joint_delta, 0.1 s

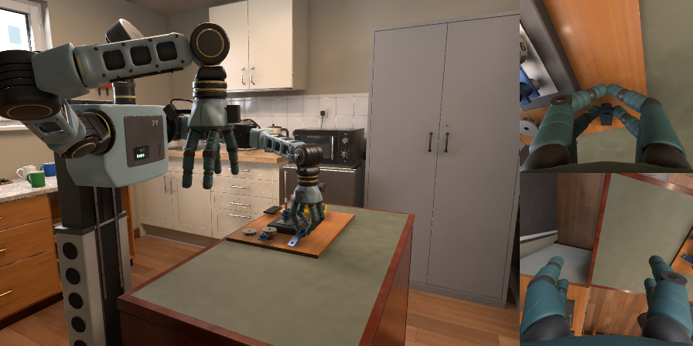R joints 128 59 -113 90 -71 101 119, 481 -339 1144, 0 0 -100, 0 100 0, 112, tips 19 -66 131, 19 66 131, -19 66 131, -19 -66 131. L joints 85 8 -97 47 -89 81 11, 597 79 909, 0 0 -100, 88 -48 0, 0, tips 19 8 128, 19 -6 127, -19 -16 131, -19 17 131. Torso joints 719. Base. Camera 730 -905 1253, -27 95 -18, 96 27 -1

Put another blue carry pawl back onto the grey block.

L519507507515506519507500t500499499i500501499m500514494r500486495 B500500500
